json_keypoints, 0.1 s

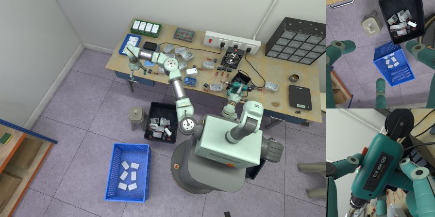R 549 -84 159, 98 -21 -2, -2 2 -100, 55, tips 0 -37 147, 21 19 153, -35 23 149. L 392 684 235, 0 0 -100, 29 -96 0, 88, tips 0 52 147, 45 -26 147, -45 -26 147. Base. Camera -267 236 1275, 39 15 -91, 31 -95 -2
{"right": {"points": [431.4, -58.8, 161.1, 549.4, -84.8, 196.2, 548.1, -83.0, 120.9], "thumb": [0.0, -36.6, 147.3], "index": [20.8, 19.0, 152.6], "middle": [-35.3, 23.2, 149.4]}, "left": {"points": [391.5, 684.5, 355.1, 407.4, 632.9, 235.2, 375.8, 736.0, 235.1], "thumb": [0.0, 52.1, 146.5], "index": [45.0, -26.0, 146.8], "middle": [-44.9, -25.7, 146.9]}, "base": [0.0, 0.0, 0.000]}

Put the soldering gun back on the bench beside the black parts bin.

{"right": {"points": [431.4, -57.8, 142.4, 549.0, -84.4, 170.3, 548.5, -81.4, 110.3], "thumb": [0.0, -21.2, 143.3], "index": [8.9, 3.1, 147.2], "middle": [-23.8, 12.9, 146.9]}, "left": {"points": [391.6, 684.7, 355.1, 407.7, 632.6, 235.1, 375.8, 736.7, 235.0], "thumb": [0.0, 52.4, 147.0], "index": [45.3, -25.6, 146.9], "middle": [-45.2, -25.8, 146.9]}, "base": [0.0, -0.1, 0.000]}
